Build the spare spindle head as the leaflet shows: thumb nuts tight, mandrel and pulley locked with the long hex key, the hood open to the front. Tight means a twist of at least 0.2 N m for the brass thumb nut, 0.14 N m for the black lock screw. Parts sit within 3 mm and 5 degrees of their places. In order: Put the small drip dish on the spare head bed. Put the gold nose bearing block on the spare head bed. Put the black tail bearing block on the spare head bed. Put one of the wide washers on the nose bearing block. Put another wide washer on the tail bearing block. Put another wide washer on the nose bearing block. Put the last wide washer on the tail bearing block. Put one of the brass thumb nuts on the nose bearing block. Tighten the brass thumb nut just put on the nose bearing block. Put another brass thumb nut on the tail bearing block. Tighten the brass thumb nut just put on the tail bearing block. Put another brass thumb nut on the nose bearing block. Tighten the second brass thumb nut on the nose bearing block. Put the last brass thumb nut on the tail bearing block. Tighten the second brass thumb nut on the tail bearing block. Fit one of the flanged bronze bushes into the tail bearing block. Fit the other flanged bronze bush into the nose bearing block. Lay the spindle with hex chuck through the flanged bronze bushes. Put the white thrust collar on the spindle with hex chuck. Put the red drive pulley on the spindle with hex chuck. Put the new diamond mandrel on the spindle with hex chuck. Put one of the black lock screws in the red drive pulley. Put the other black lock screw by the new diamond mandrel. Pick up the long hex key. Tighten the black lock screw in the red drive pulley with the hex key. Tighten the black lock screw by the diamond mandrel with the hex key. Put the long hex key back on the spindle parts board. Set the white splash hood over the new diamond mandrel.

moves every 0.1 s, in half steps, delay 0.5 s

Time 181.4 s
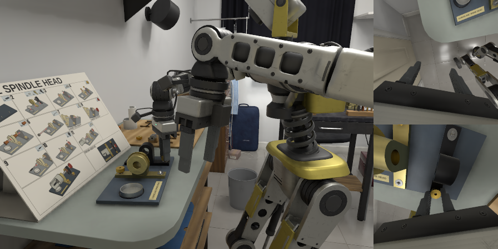C515 R482582457500600500461500592025e494530528 L505550370485599499559510580072e570511329

R500500500500504500500
hold
hold
hold
hold
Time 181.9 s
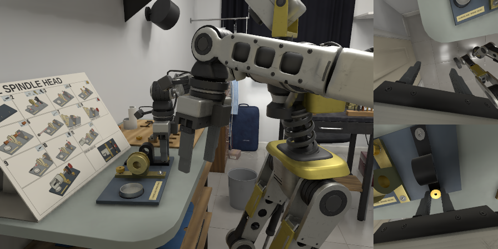C515 R482582457500600500510500600024e494532528 L505550370485599499559510580072e570511329

R500502500
hold
hold
R500502500500502500510
R500502500500502500507
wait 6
R500484500
R500454500
R491432514500506500510
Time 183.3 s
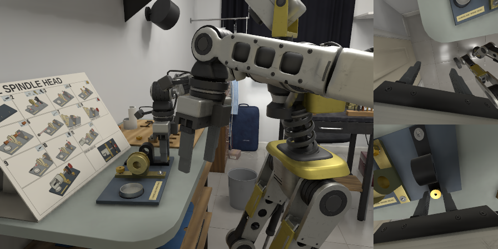C515 R482582457500600500511500599031e494532528 L505550370485599499559510580072e570511329

R481426541500516500500
R466444572500526500500e505452559
R455476594500534500500e517460581
R447500607501540499500
R447510610501540499500
R447508610500540500500
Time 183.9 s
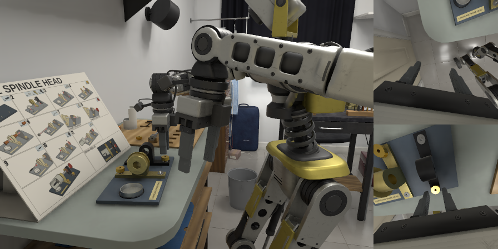C515 R481574458500600500513500599033e493529528 L505550370485599499559510580072e570511329

R447508610500540500500
R447508610500542500500
R447508610501542501500
R447508610501540501500
R449508608500540500500
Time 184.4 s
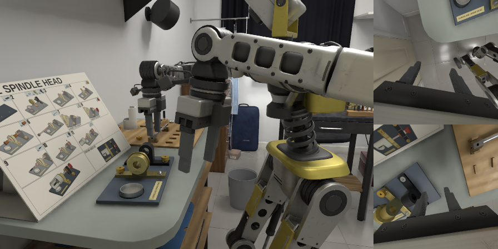C515 R471567479500600500539500592041e499522547 L505550370485599499559510580072e570510329

R456514590500532500500
R472526558501520501500
R487526527501510501500
R494514508
hold
